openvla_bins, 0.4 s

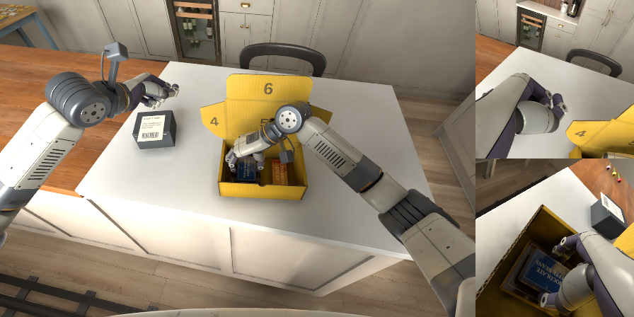R 25 28 678, 0 61 79, -100 -5 3, 51, tips 15 12 124, 24 79 125, 6 79 125, -10 43 56, -22 42 51. L -148 -146 562, 73 20 65, 31 75 -58, 0, tips 34 -64 103, 21 -42 63, 5 -40 64, -10 -38 59, -22 -37 54. Base. Head 0 52. Camera 593, 0 -62 -79

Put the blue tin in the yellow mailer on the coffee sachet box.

128 128 128 128 128 128 168 128 112 129 128 138 128 129 139 129 128 127 129 128 127 129 128 128 128 128 128 128 0 128 128 128 128 128 128 128 128 128 128 128 128 128 128 128 128 128 128 128 128
